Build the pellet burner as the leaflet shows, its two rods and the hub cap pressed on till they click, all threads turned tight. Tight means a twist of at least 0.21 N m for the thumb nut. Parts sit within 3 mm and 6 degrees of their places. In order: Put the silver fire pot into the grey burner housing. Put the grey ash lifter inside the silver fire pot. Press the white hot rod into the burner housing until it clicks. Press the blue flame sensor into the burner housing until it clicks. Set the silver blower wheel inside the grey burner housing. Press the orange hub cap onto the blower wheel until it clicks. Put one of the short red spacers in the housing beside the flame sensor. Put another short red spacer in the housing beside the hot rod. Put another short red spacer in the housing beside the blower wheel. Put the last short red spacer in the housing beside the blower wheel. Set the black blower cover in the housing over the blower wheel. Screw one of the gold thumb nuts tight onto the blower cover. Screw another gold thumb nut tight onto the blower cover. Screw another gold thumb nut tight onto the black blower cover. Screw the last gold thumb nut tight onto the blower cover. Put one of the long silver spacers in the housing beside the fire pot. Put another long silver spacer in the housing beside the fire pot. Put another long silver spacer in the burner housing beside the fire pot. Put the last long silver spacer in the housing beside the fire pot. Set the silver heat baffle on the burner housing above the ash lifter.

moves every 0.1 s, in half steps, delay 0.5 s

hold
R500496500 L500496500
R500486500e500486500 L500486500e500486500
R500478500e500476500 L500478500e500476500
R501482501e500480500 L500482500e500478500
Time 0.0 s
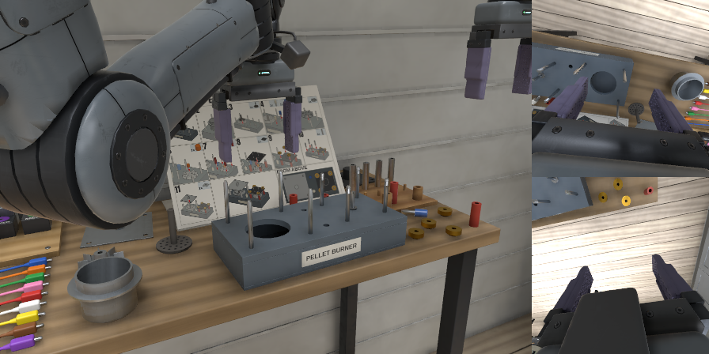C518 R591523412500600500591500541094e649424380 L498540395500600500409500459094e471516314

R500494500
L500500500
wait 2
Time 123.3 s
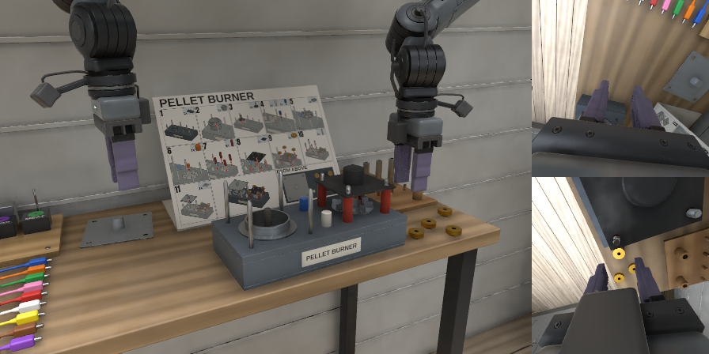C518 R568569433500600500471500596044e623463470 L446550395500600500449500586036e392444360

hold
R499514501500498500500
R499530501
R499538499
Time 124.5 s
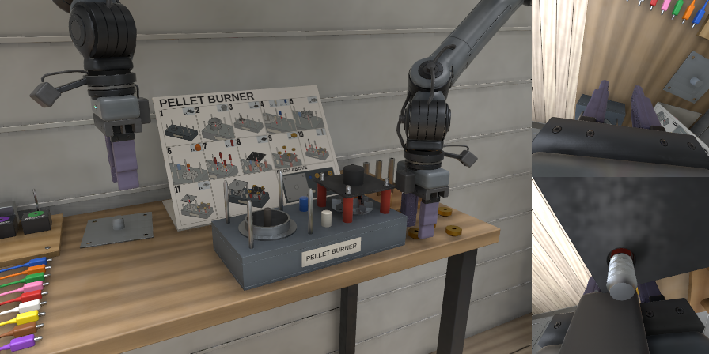C518 R572591433500600500470500595044e624473464 L446550395500600500449500586036e392444360

hold
hold
hold
hold
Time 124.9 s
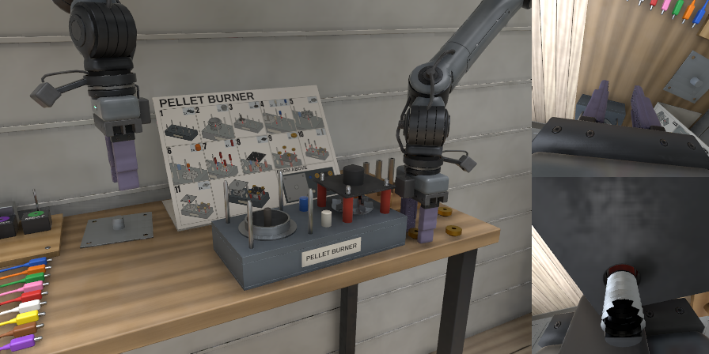C518 R572593433500600500470500595044e623474464 L446550395500600500449500586036e392444360

hold
hold
R500476500
R499448501500496500500
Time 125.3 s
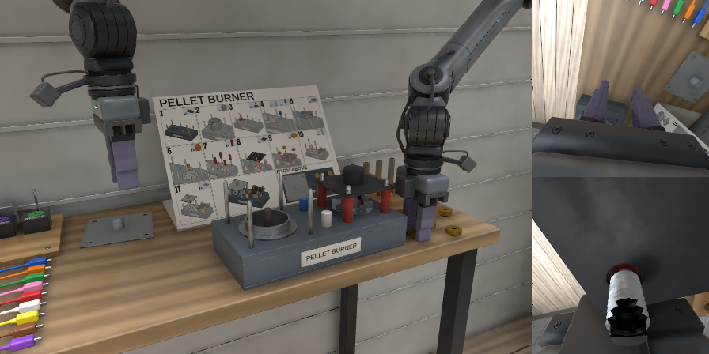C518 R572593432500600500470500595029e624474464 L446550395500600500449500586036e392444360

R496420504500484500500
R489402502500472500500
R484394504500458500500e495450527
R481398504500446500500e478450532
R477416505500434500500
R473440503499424499500
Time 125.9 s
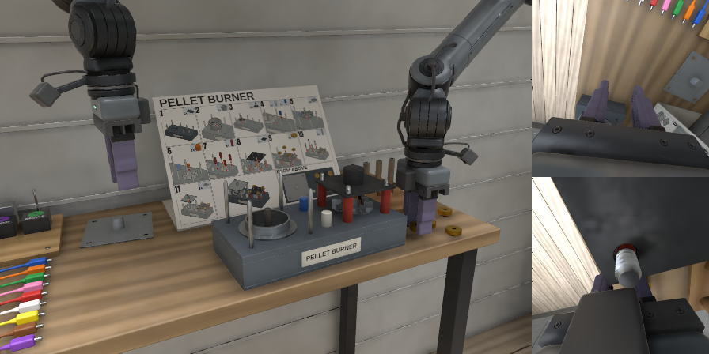C518 R572589432500600500469500595029e626471465 L446550395500600500449500586036e392444360

R470464503500418497500
R470478506501418499500
R472486505500418500500e456486520
R472488505500418500500
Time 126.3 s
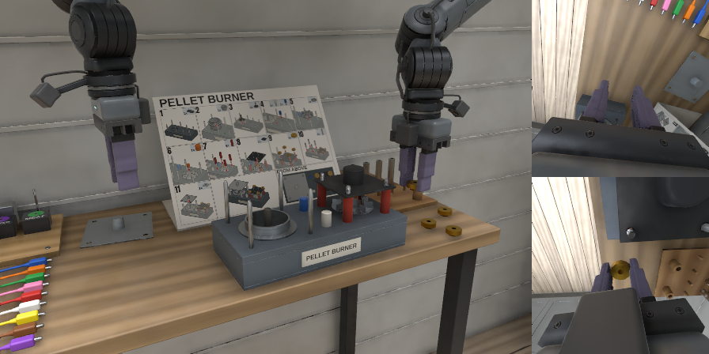C518 R569568433499600500446499584029e626461470 L446550395500600500449500586036e392444360

R470488506500418500500
R470490506500418500500
R472494505500418500500
R472496505500418500500e459488512
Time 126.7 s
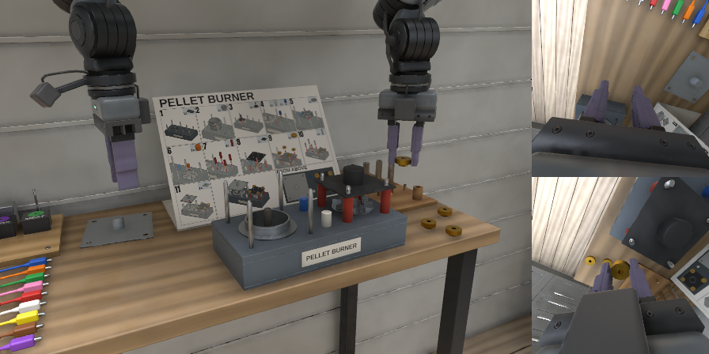C518 R562555434500600500406500533029e617456475 L446550395500600500449500586036e392444360

R472496505500418500500e459484512
R472498505500418500500e462488509
R472500505500418500500e463490507
R469500505500418500500e464488509
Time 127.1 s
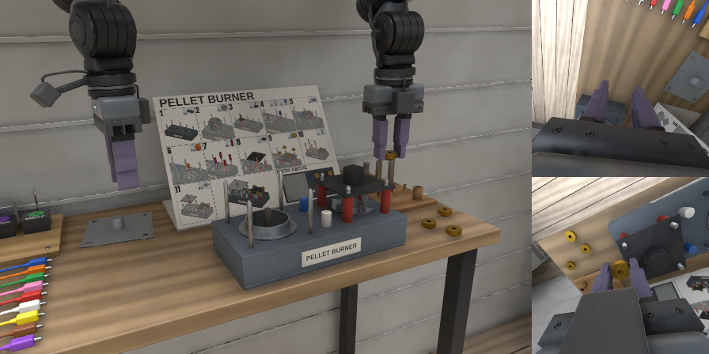C518 R556553435500600500404500471029e608454479 L446550395500600500449500586036e392444360

R469498505500418500500e463486507
R472500505500418500500
R473500506500418500500
R472498505500418500500
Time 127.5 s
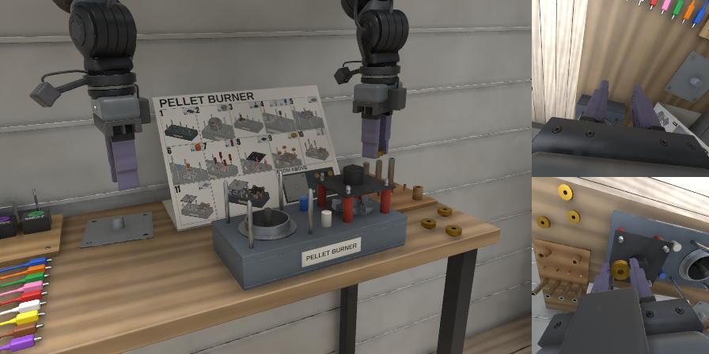C518 R550552436500600500440500420029e599451481 L446550396500600500449500586036e392444360

R472500505500418500500
R472500505500418500500
R470498506500418500500e463478502
R472500505500418500500e458476499
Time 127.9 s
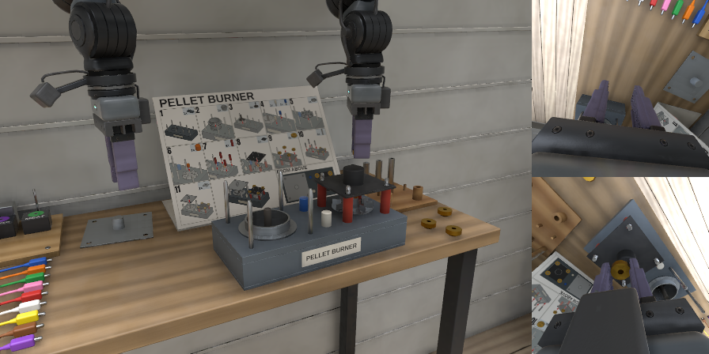C518 R543552438500600500498500400029e591449483 L446550395500600500449500586036e392444360

R472502505500418500500e462482497
R472502505499418499500
R472504505500420500500
R474510505500424500500
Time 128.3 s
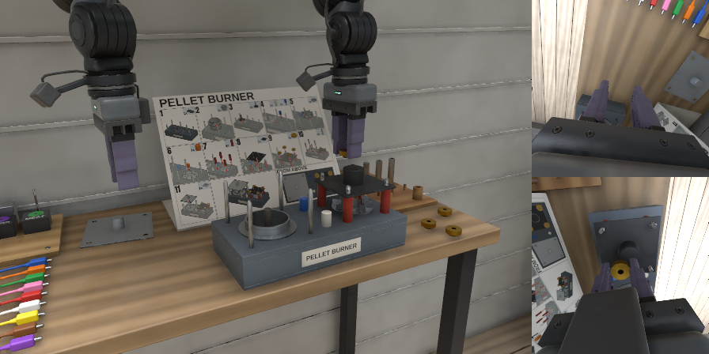C518 R538552438500600500551500414029e583446483 L446550395500600500449500586036e392444360

R481524504500448500500
R490532501500474500500
R497522500500490500500
R500508500
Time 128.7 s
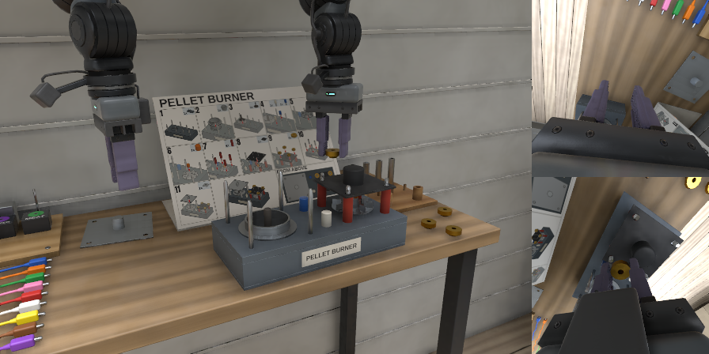C518 R530553440500600500595500468029e574442482 L446550395500600500449500586036e392444360

hold
hold
hold
R500504500
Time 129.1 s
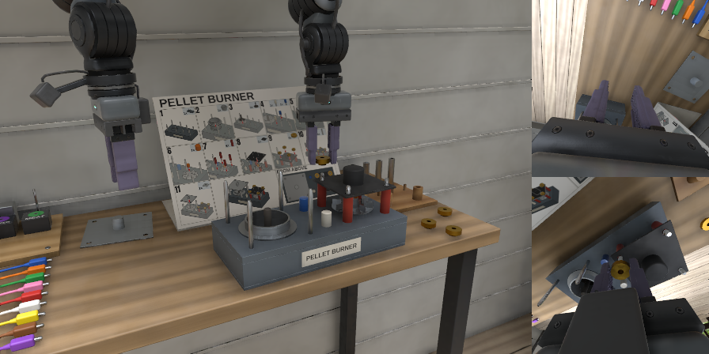C518 R526557441500600500600500506029e569443481 L446550396500600500449500586036e392444360

R500508500500498500500
R500510500
R500510500
R500512500
R500512500
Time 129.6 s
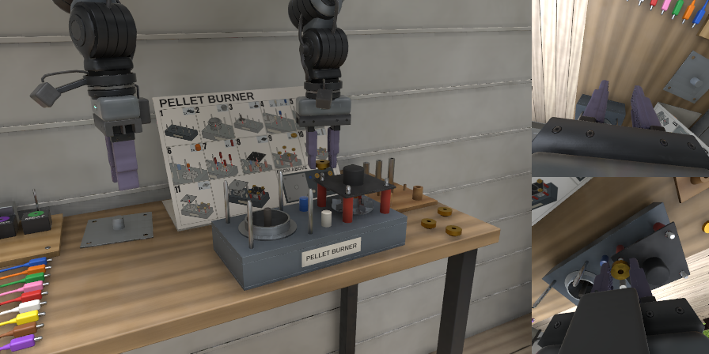C518 R526559440500600500600500509029e569444481 L446550395500600500449500586036e392444360

R500512500
R500510500
R500508500
R500500500
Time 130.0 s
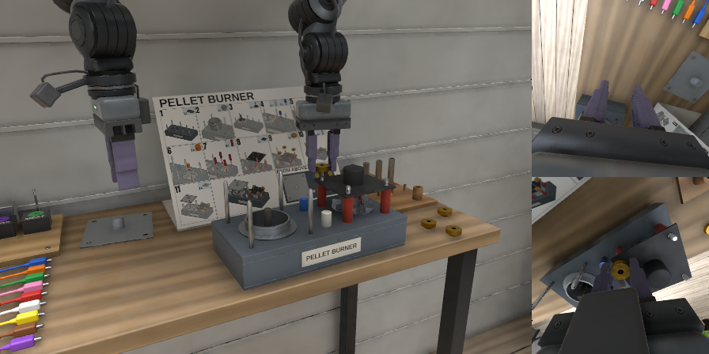C518 R526561441500600500600500509029e568445481 L446550395500600500449500586036e392444360

hold
hold
hold
hold
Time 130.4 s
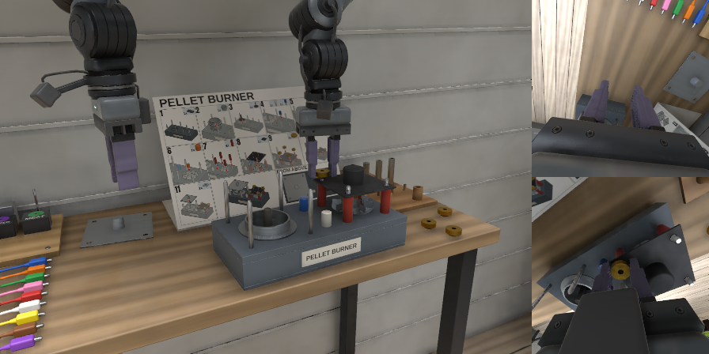C518 R526563440500600500600500510029e568447480 L446550395500600500449500586036e392444360

hold
R499500501500550500500
R500502500500600500500
R500502500500616500500
R500502500500618500500
R500502500500620500500
R500502500500618500500
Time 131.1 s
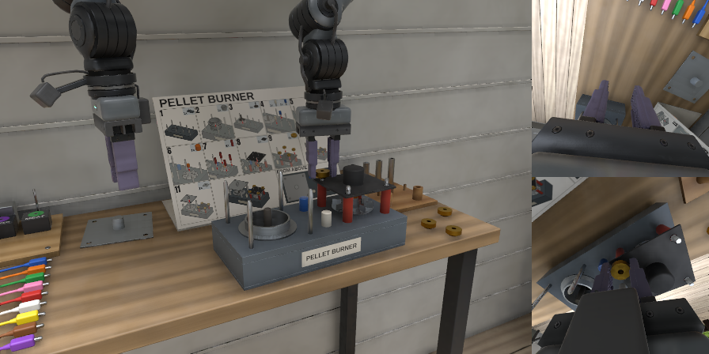C518 R526563440500600500600500504029e568447480 L446550395500600500449500586036e392444360

R500502500500616500500
R500502500500618500500e519526493
R500502500500618500500
R500502500500618500500
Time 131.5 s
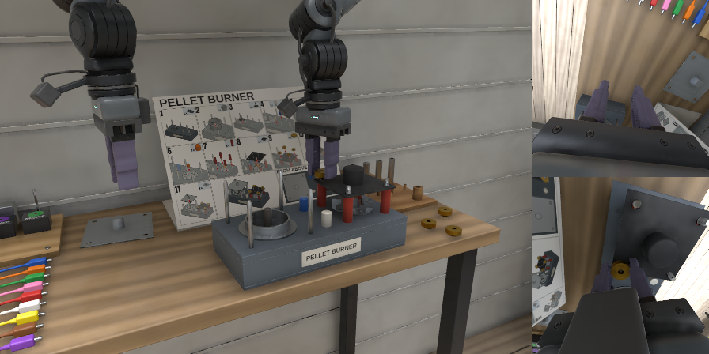C518 R526563440500600500567500425029e574454480 L446550395500600500449500586036e392444360

R500502500500618500500
R500502500500618500500
R500502500500618500500
R500502500500616500500e504510496
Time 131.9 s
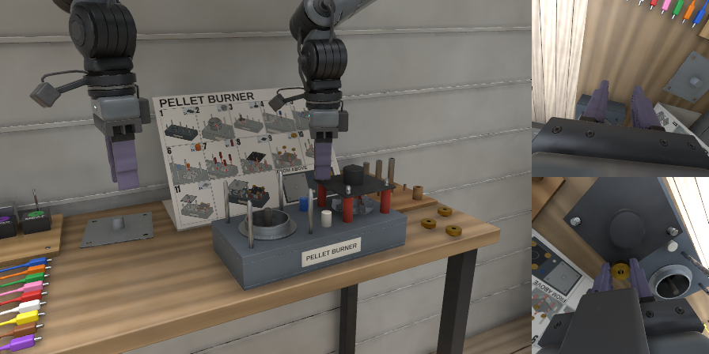C518 R526563440500600500483500401029e580460479 L446550395500600500449500586036e392444360

R500502500500618500500e497498500
R500502500500618500500e499502499
R500502500500618500500e499500499
R500502500500618500500
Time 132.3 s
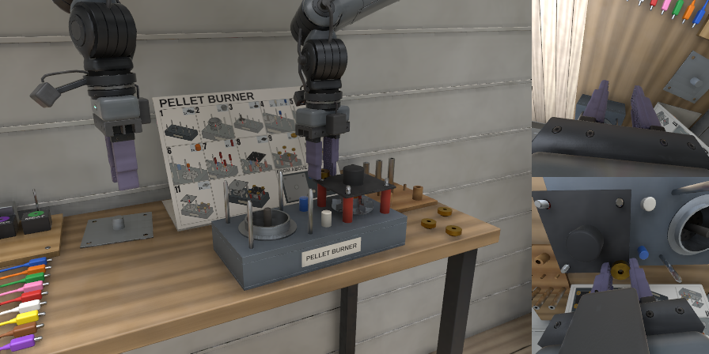C518 R526563440500600500412500452029e584467477 L446550395500600500449500586036e392444360

R500502500500618500500e497500500
R500502500500618500500
R500502500500618500500e497498500
R500502500500618500510e497498500
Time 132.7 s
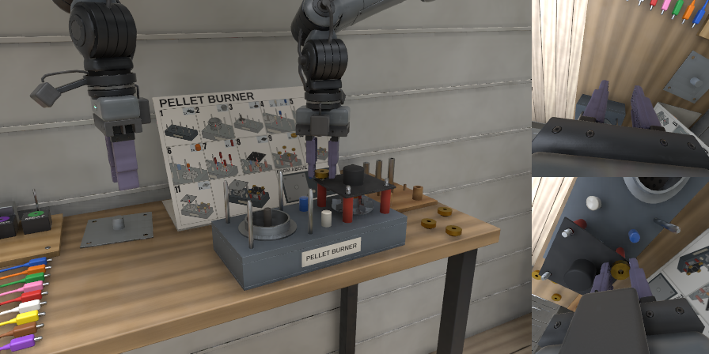C518 R526563440500600500408500538029e585468476 L446550395500600500449500586036e392444360

R500502500500618500508e496496501
R500502500500600500500e497496503
R500502500500518500500
R500502500500430500500
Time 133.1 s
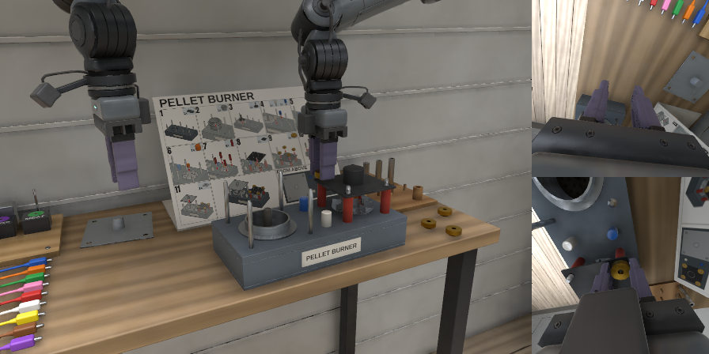C518 R526563440500600500473500596029e586469476 L446550395500600500449500586036e392444360

R500500500500390500500e483472511
R499498501500382500500
R497498500500382500500
R499500499500382500500
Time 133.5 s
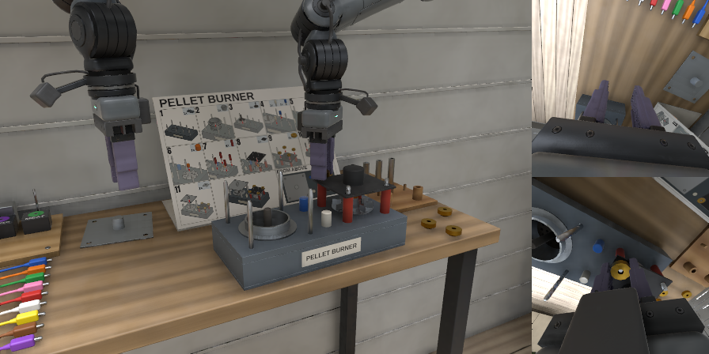C518 R526563440500600500545500589034e585468476 L446550395500600500449500586036e392444360

R500500500500382500500
R500500500500384500500
R500500500500382500500
R500500500500382500500
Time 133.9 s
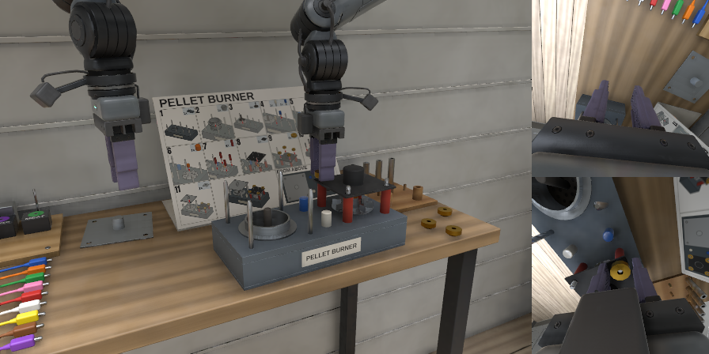C518 R526564441500600500466500594037e582463478 L446550396500600500449500586036e392444360

R500498500500382500500
R501500499500382500500e470466503
R500500500500382500500
R500500500500382500500
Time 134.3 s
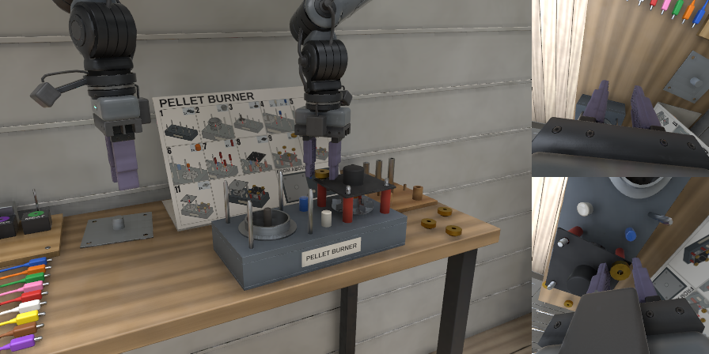C518 R526564440500600500405500532037e578458479 L446550395500600500449500586036e392444360

R500500500500384500500e489488500
R500500500500384500500e500498500
R500500500500382500500e501498501
R499500501500382500500e494494500
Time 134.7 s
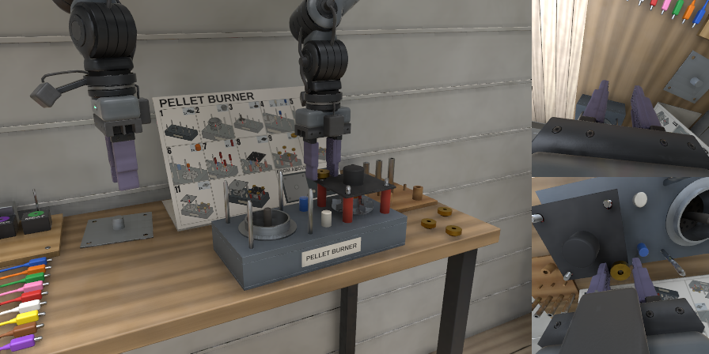C518 R526564440500600500416500446037e572452480 L446550395500600500449500586036e392444360

R500500500500382500500e500500500
R500500500500382500500e499496501
R501500499500382500500e500500500
R500498500500382500482
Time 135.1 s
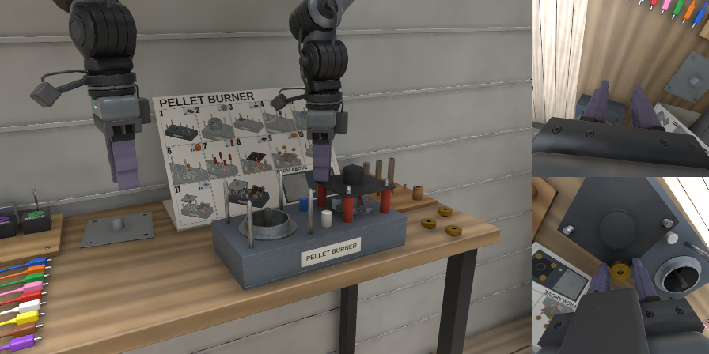C518 R526564440500600500490500401037e569448480 L446550395500600500449500586036e392444360

R500500500500382500500
R499500501500390500500
R500500500500432500500
hold
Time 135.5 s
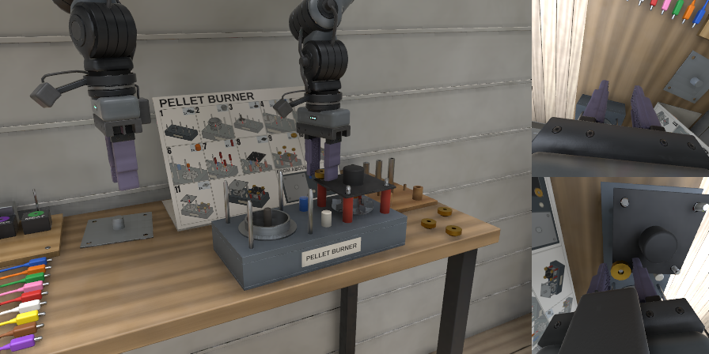C518 R526564440500600500572500430037e568448480 L446550395500600500449500586036e392444360

hold
R499500501500500500500
hold
hold
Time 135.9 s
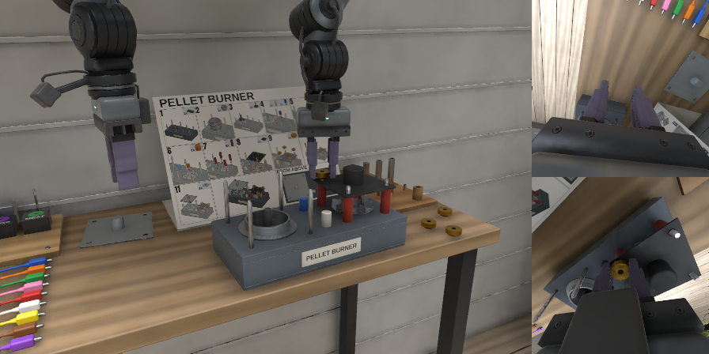C518 R526564440500600500600500505027e564443480 L446550395500600500449500586036e392444360

R499500501500550500500e530528505
R499500501500600500500e555554506
R499500501500618500500
R499500501500618500500
R499500501500618500500
R499500501500618500500
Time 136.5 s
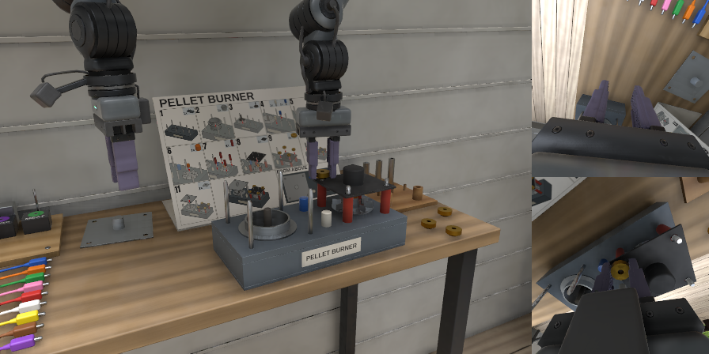C518 R526564440500600500600500504027e563442480 L446550395500600500449500586036e392444360

R500500500500616500500
R500500500500616500500
R500500500500618500500
R500500500500618500500e513516496
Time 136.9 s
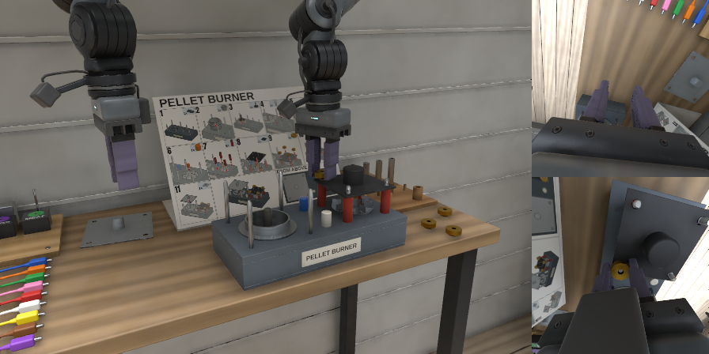C518 R526564440500600500567500425027e573453480 L446550395500600500449500586036e392444360

R500500500500618500500
R500500500500618500500e513520493
R500500500500618500500
R500500500500618500500
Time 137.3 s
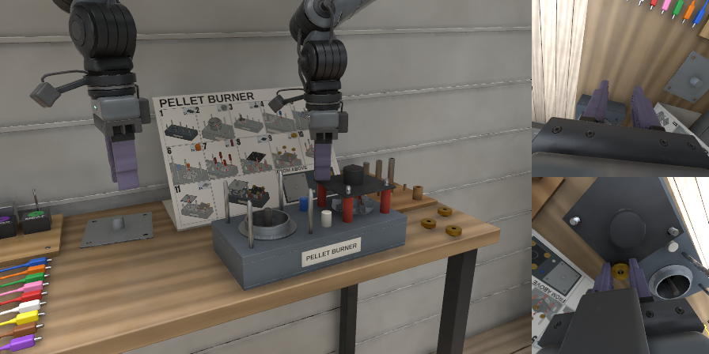C518 R526564440500600500484500401027e579460479 L446550395500600500449500586036e392444360

R500500500500618500500
R500500500500618500500e506512495
R499500499500618500500e494494503
R499500499500618500500e496496501
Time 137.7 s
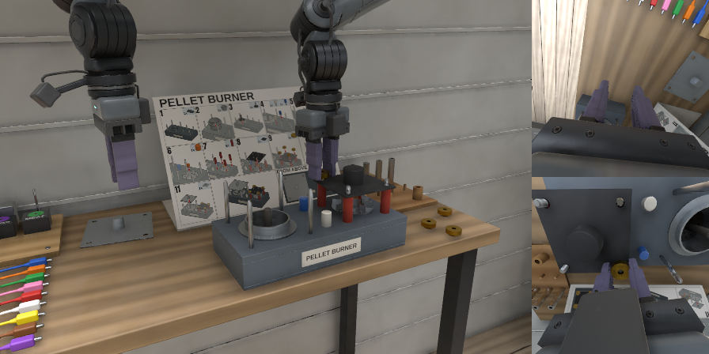C518 R526564441500600500419500442027e582464478 L446550395500600500449500586036e392444360

R499500499500618500500e496496501
R499500499500618500500e499500501
R497500500500618500500e500502500
R497500500500618500510e500500500
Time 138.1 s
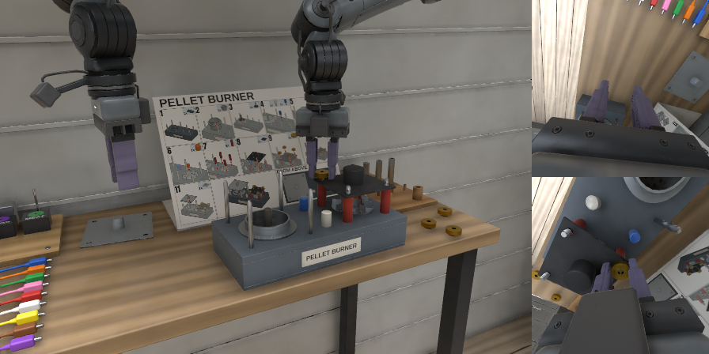C518 R526564441500600500404500528027e586469476 L446550395500600500449500586036e392444360

R497500500500618500500
R497500500500602500500e499498501
R497500500500518500500e487476512
R500500503500428500500
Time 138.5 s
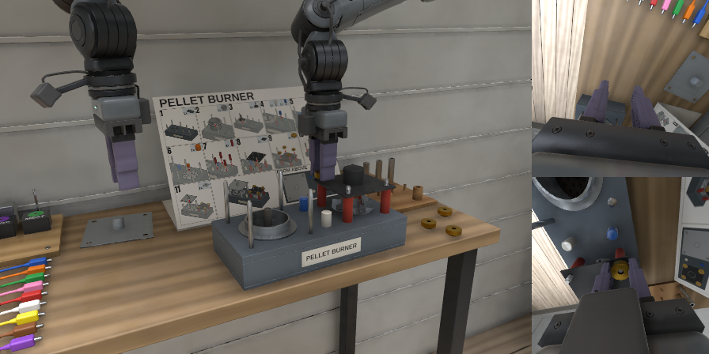C518 R526564440500600500472500596027e585468476 L446550395500600500449500586036e392444360

R503500500500390500500
R501500499500382500500
R499500499500382500500
R500500500500382500500
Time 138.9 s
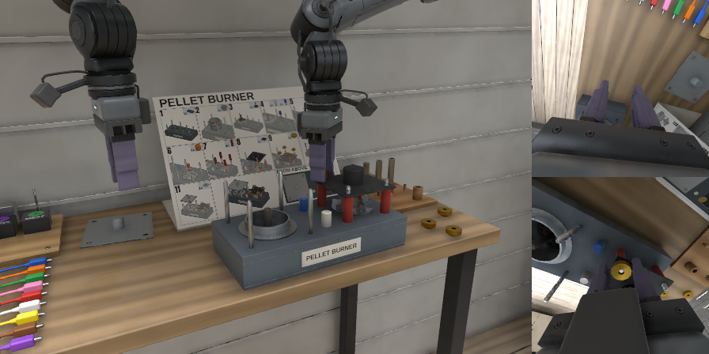C518 R526564440500600500545500589037e585469476 L446550395500600500449500586036e392444360

R501500501500382500500
R500498500500384500500e477468508
R500498500500384500500
R500500500500382500500
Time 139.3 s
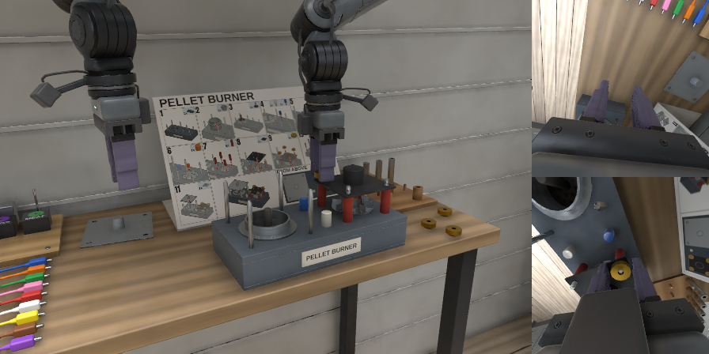C518 R526564440500600500466500594037e582464478 L446550395500600500449500586036e392444360

R501500499500382500500e470466503
R500500500500382500500
R499500501500382500500
R500500500500382500500e480480499
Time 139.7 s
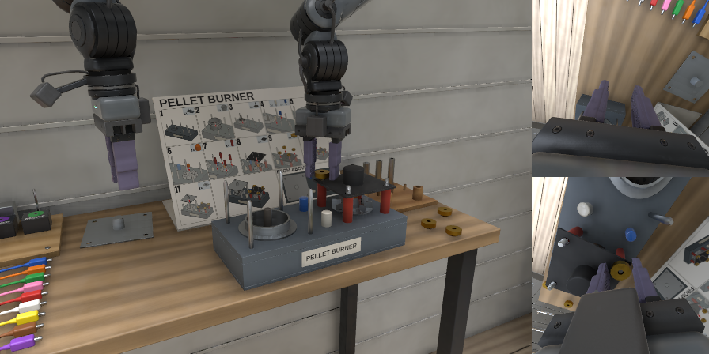C518 R526564440500600500405500533037e578458480 L446550395500600500449500586036e392444360

R500500500500382500500e497496500
R500500500500382500500e500500500
R500500500500382500500e500500500
R500500500500382500500e504502502
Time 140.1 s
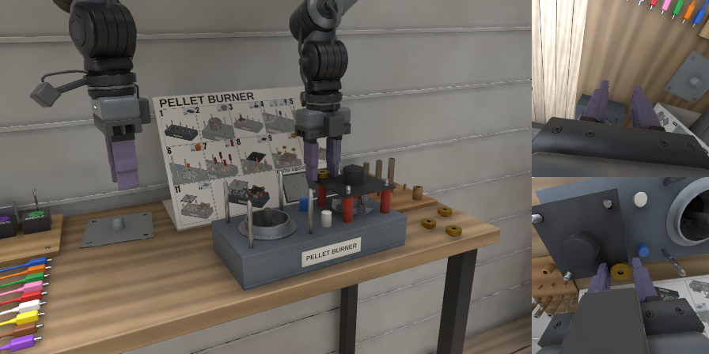C518 R526564440500600500416500446037e571451480 L446550396500600500449500586036e392444360

R500500500500384500500e497498500
R500500500500382500500e499496501
R500498500500382500500e497496500
R500500500500384500482e503502500
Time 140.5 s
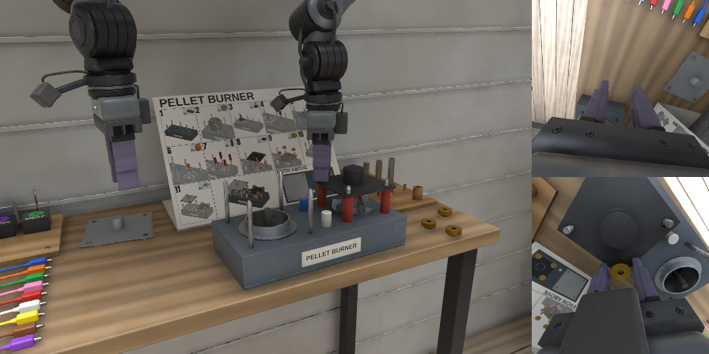C518 R526564440500600500490500400037e569448480 L446550395500600500449500586036e392444360

R500500500500384500500
R500500500500390500500
R500500500500432500500
R499500501500476500500
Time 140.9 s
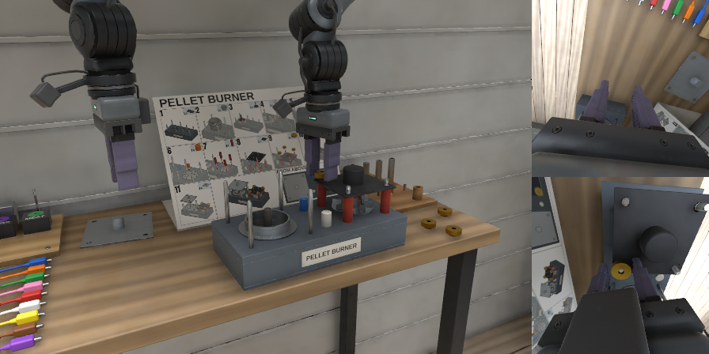C518 R526564441500600500572500430037e569448480 L446550395500600500449500586036e392444360

hold
hold
hold
hold
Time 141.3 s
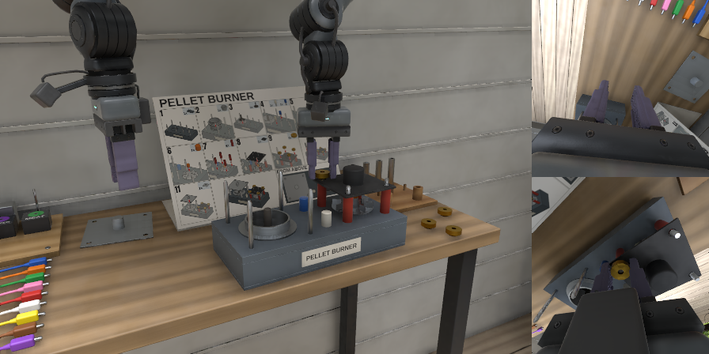C518 R526564440500600500600500505029e566445480 L446550395500600500449500586036e392444360

R499500501500552500500
R499500501500600500500
R499500501500616500500
R499500501500618500500
R499500501500618500500
R499500501500618500500
